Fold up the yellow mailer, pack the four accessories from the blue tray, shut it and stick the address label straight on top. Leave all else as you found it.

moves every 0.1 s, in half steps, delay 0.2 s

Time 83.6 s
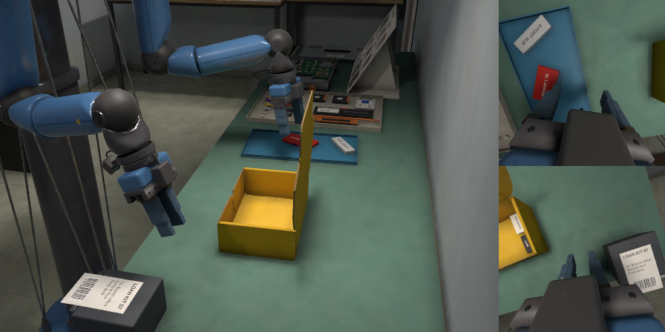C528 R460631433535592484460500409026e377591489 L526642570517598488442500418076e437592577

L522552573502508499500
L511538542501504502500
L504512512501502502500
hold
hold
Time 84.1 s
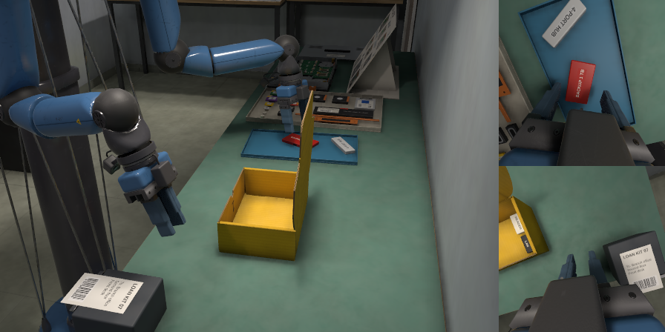C528 R460631433535592484460500409026e377591489 L531651589515598486436499423076e444592579

hold
hold
L506528498
L509552496
L508548494
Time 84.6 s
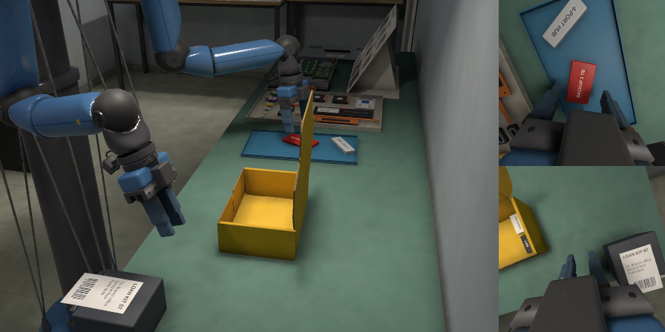C528 R460631433535592484460500409026e377591489 L531651588516598487436500424076e444592579

L506534495500500500470
L503520498
L500508500
hold
hold
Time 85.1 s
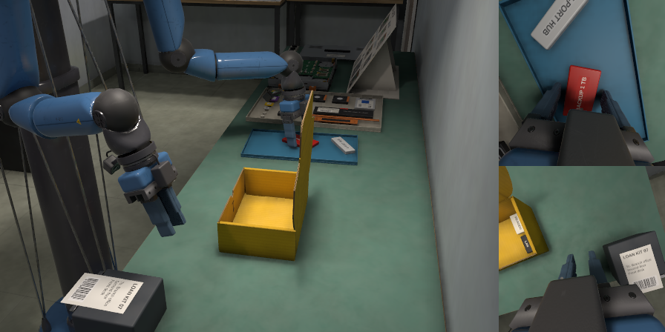C528 R460631433535592484460500409026e377591489 L533662587515598487435500424076e447591580

hold
hold
hold
hold
L498460494
L494422482500498500500
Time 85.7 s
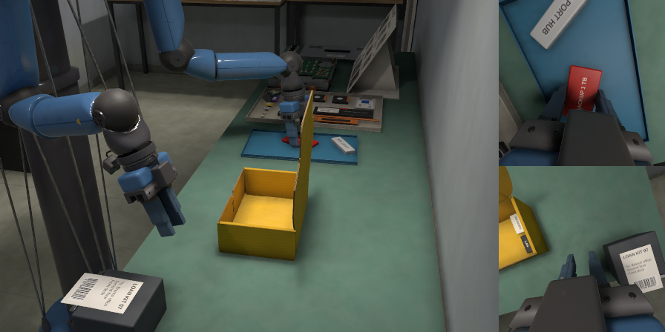C528 R460631433535592484460500409026e377591489 L533662587515598487435500424055e446591580

L486428453500492500500
L476452423500486500500
L471466407500484500500
L471470404499484498500
L471470404499484498500
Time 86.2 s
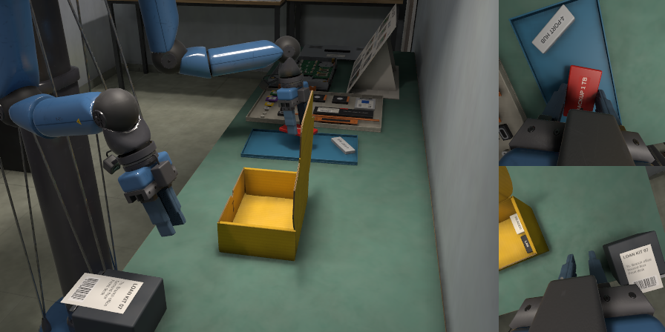C528 R460631433535592484460500409026e377591489 L529648575517598489442501419055e438592577

L470472403498484501500
L470474403498484501500
L472476401498484501500
L474482400498486501500
L475486399497488500500
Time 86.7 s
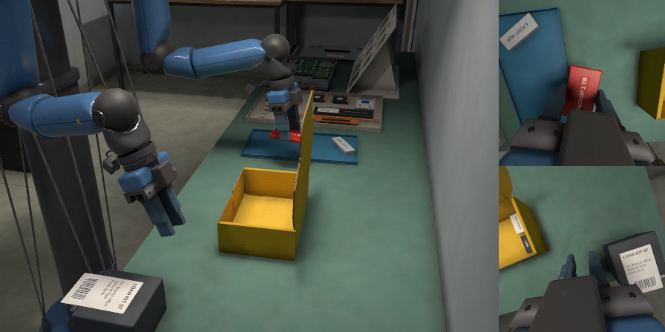C528 R460631433535592484460500409026e377591489 L521640548519598492455501411055e434592577

L477492398497488500500
L478498397500488500500
L480500395500488500500
L480502395498490501500
L480504395498490501500
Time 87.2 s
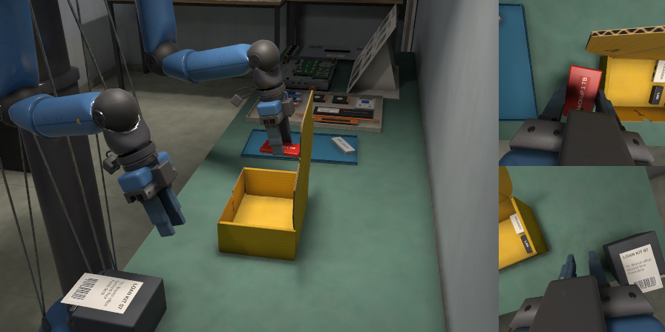C528 R460631433535592484460500409026e377591489 L515638523520598494466501406055e439592574

L480502395498490501500
L481502397498490501500
L483510406498490501500
L487538435499494498500
L493566463499498498500
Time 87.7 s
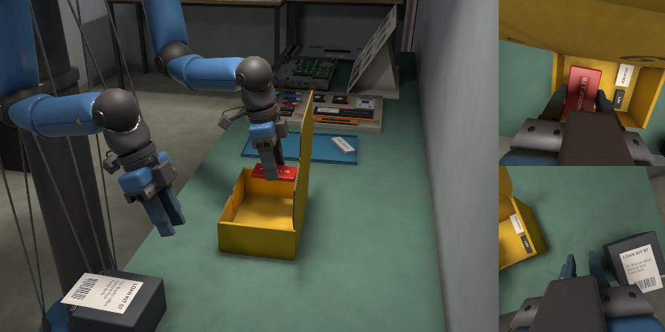C528 R460631433535592484460500409026e377591489 L509639495520598496476501403055e448590560

L498584487
L499584498
L500566503
L500544503
L501522502
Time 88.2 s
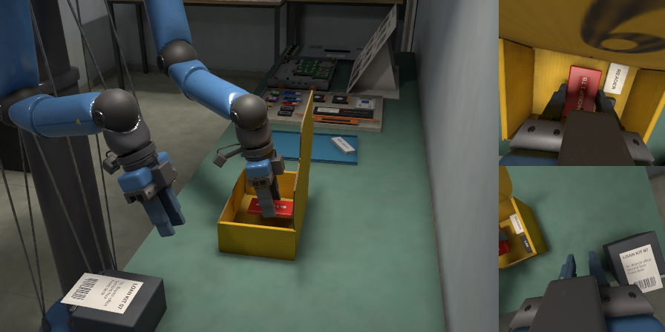C528 R460631433535592484460500409026e377591489 L507656484520598496479501402055e451587553

L501508502500498500512
L500502500
L498502501500500500500
hold
hold
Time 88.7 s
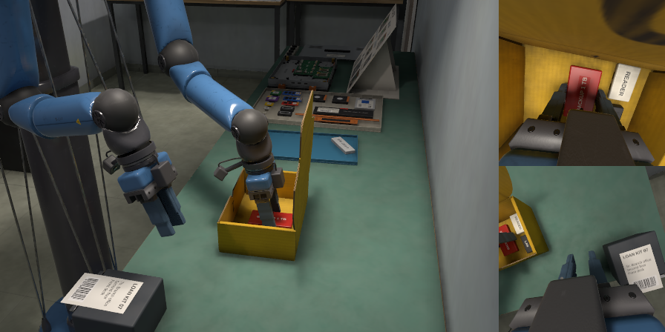C528 R460631433535592484460500409026e377591489 L507662485520598496479500402055e452587552

hold
hold
hold
hold
hold
L500462500
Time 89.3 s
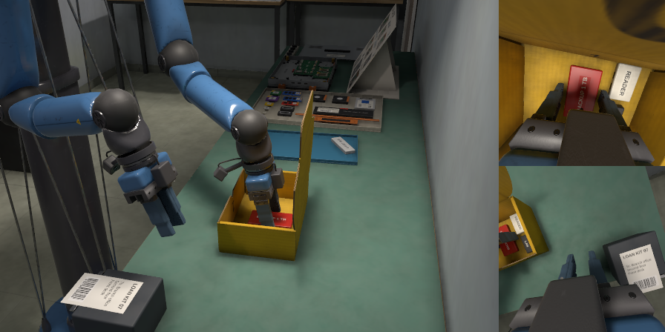C528 R460631433535592484460500409026e377591489 L507663485520598496479500402067e452587552

L500424500
L501406502
L502408509500502500470
L506430535500508500500
L512458563501512502500
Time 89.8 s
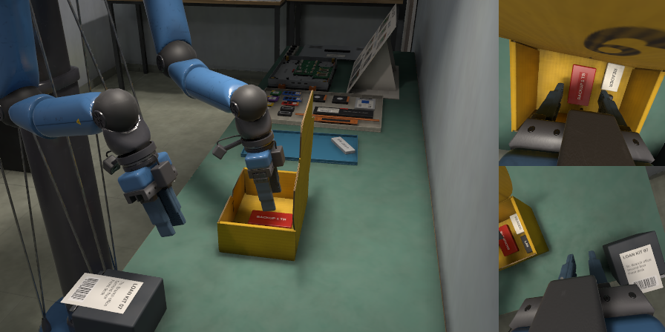C528 R460631433535592484460500409026e377591489 L507647485521598495479500402067e450588554

L517478584503516500500
L520490597502520499500
L522496603500522500500
L520498602500520500500
L519498600502520499500
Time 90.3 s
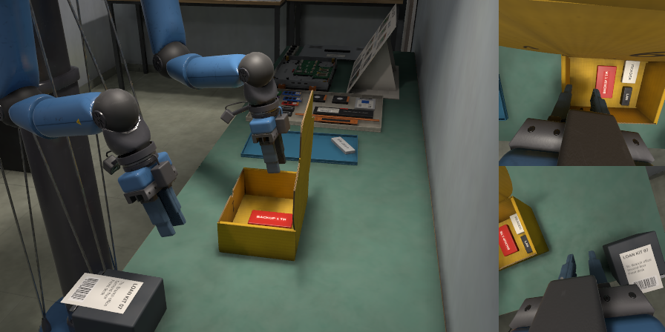C528 R460631433535592484460500409026e377591489 L512638508519598492462500407037e444591568

L521498599502522499500
L527498597500522500500
L533500595500522500500
L542504591503524500500
L549508586503526500500
